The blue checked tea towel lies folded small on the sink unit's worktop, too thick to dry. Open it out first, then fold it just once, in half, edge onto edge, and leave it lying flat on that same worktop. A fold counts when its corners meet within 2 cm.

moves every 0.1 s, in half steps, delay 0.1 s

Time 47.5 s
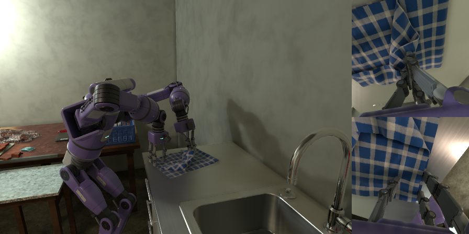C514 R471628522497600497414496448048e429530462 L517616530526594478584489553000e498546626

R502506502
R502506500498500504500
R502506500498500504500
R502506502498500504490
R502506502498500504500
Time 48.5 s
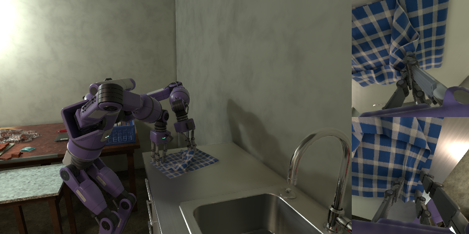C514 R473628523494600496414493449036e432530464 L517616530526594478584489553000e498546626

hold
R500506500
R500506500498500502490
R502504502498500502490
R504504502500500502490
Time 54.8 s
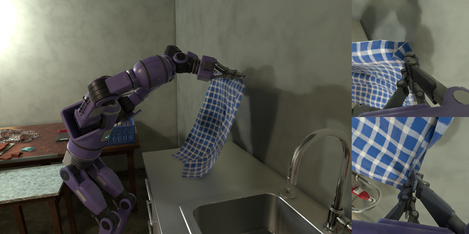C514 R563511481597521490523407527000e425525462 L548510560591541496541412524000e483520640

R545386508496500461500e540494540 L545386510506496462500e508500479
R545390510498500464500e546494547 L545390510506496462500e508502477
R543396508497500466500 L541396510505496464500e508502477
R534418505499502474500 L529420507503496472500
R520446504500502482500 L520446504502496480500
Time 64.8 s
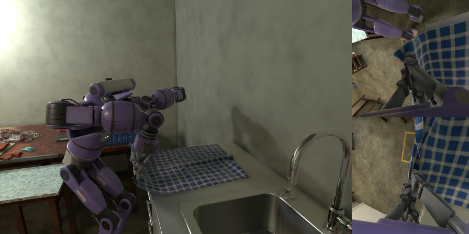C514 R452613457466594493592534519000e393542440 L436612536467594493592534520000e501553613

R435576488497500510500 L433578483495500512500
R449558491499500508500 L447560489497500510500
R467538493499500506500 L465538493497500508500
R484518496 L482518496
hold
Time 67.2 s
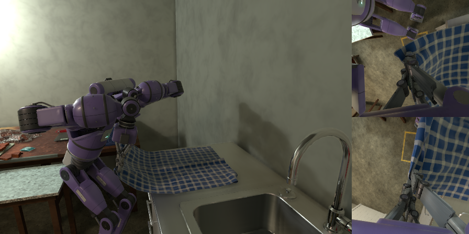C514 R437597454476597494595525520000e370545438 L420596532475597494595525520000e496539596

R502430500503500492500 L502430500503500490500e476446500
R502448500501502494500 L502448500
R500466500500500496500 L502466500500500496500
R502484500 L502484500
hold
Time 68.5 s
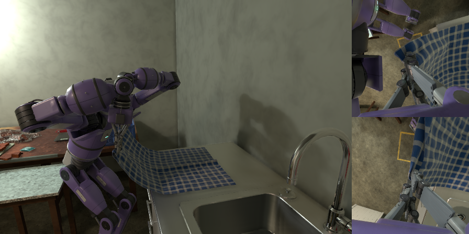C514 R437579454483599496596517520000e369543439 L421579533483598496596518520000e490527595

R565484512501500492500 L565486514502500496500
R585480516503500488500e555468509 L585482518501500494500
R595478519503500488500 L596478521501500494500
R596476521501500486500 L600476522501500494500e509512557
R596482521502500484500 L599482520501500494500e507510557
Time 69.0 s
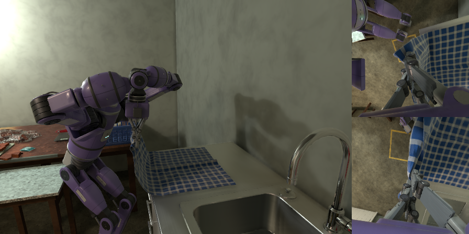C514 R458574458492600498598508520000e382537441 L442574537486599497597514520000e494531608

R597490519504500484500 L597490519503500494500
R597506517504500482500 L597506519503500492500
R597522517504500480500 L597522519501500492500
R595532519504500478500 L595532519501500492500
R593536519504500476500e535506507 L595538519503500492500
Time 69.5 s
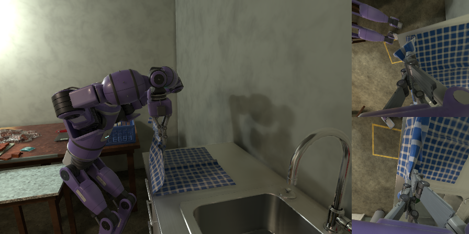C514 R484575464507600502598493520000e399533445 L469575543491600497598509520000e496537621

R589542517502500476500e533506507 L593542517503500492500e505526533
R587548516502500478500 L589548517501500494500e503524530
R581556516504500482500 L583558516501500494500e505532529
R575566513504500484500 L575568515501500494500
R571574513504500484500 L571574513
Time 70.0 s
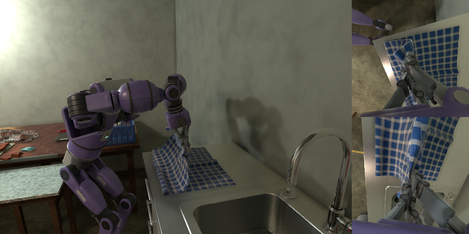C514 R506587468523597505595477519000e410536447 L491587547496600499598505520000e498546630

R567578513503500486500 L567576511500500496500
R565576512501500488500 L565576512
R559570512501500488500 L561570512500500496500
R545556508501500490500 L547554509
R530538505501500492500e520514506 L530536505
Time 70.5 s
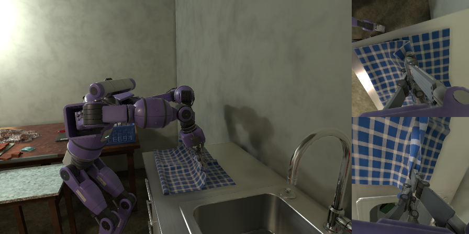C514 R526608472534594507592465519000e421545449 L511609551498600500598502520000e500557634

R514518503 L514516501
R504504500 L504504500
hold
L500500500500500498500
hold
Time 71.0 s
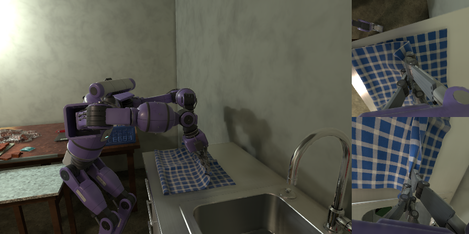C514 R529612473537593507591463519000e424547450 L514612552499600500598501520000e500559635

hold
hold
R504504502500500498500 L504504502
R512510503502500496500 L512512505e497496506
R520520506503500494500 L519520510e499502508
R527526509501502492500 L527526513
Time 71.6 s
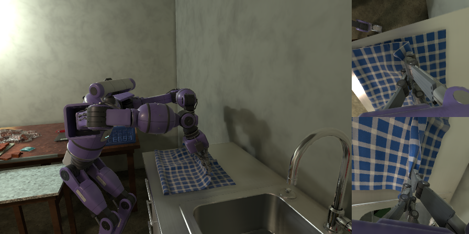C514 R530613473539592508590461518000e424548450 L516614553500600500598500520000e500559635

R531530513501502490500 L531532513
R533530513501500488500 L533534515
R531530509503500490500 L533534515
R531530509503500490500 L531534513
R529532509 L531534511
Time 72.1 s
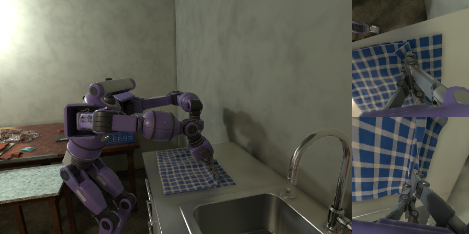C514 R539622476547588509586452517000e429553452 L524623557499600500598501520000e500563637

R527532507500500496500 L527532509500502500500
R522524504 L520524506
R512516503 L512520503
R506506501 L506510503
hold
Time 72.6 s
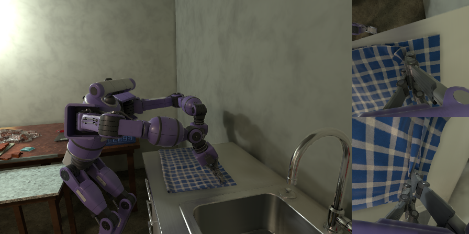C514 R545628478549587510585450517000e434557454 L530629558499600499598501519000e500567637

hold
R500502496
R501502494
R503502492
R503502490
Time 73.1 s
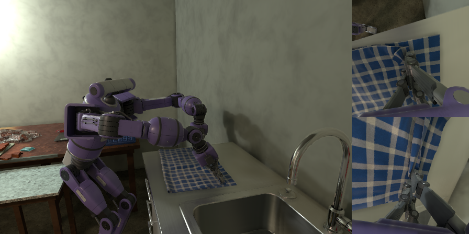C514 R545628477549587510585450517000e434558454 L530629558499600499598501519000e500567637

R503502490
R503500490
hold
hold
hold
R505498494 L504504504
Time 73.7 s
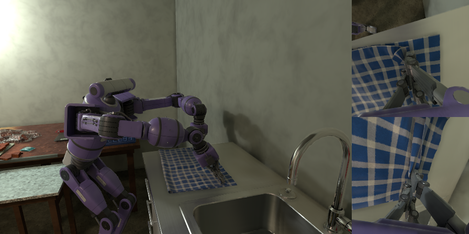C514 R545628476549587510585450517000e434558454 L530629558499600499598501519000e500567637

R507496495498502500523 L508502505500500500523
R510494497 L512502505
R514490499498500500540 L515502508502500500540
R518488502500500500540 L519500508502500500540
R517488508500500500540 L522500506500500500540
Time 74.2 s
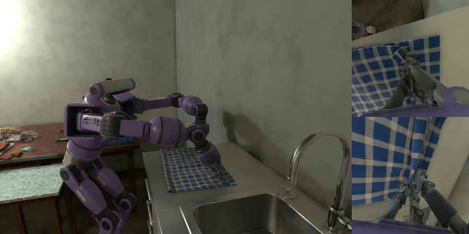C514 R547627476549587509585450517010e435558455 L532629559499600499598501519000e500567637

R516490506500500498528 L522500506500500500540
R514494505500500500516 L518502504500500500540
R512494503 L514502501500500498521
R508496503 L508502501
R504496502 L504500500
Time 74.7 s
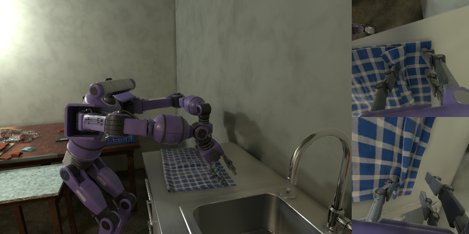C514 R551624477549587509585450516064e438558458 L538629560500600499598501519064e500567636

R502498500
hold
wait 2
L504500500500500496500
L508498501503500492500e498490504
L514494503503500486500e498482504
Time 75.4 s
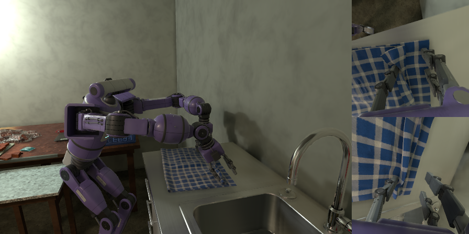C514 R551624477549587510585450516064e439558458 L538629560501600499598499519064e500567636

Re500492502 L520492504504500480500e497488506
L522492504504500480500
L522494504504500484500
L522496504503500488500
L522496504501500490500
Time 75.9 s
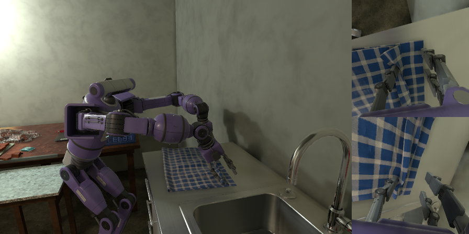C514 R551624477549587510585450516064e439557458 L543627561516599503597484519064e500564637

L522496504501500490500
L520498506501500490500
L516498504501500494500
L512500501502500496500
hold
